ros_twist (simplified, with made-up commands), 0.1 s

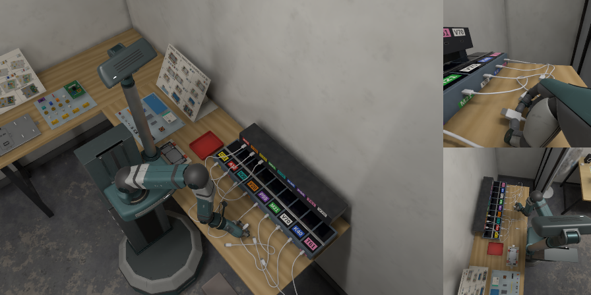R 439 342 13, 5 68 -73, 100 -8 0, 5, tips 18 32 106, 19 60 107, 7 45 64. Base. Camera 931 -149 1703, -46 34 -82, 64 77 -3

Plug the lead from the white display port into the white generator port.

twist: {linear: {x: -0.003, y: 0.000, z: -0.044}, angular: {x: -0.09, y: 0.03, z: 0.05}}
gripper: {position: 0.001}
thumb: {thumb_x: 0.000, thumb_y: 0.000, thumb_z: 0.000}
index: {index_x: 0.000, index_y: 0.000, index_z: 0.000}
middle: {middle_x: 0.000, middle_y: 0.000, middle_z: 0.000}
cmd_vel: {linear: {x: 0.000, y: 0.000}, angular: {z: 0.00}}
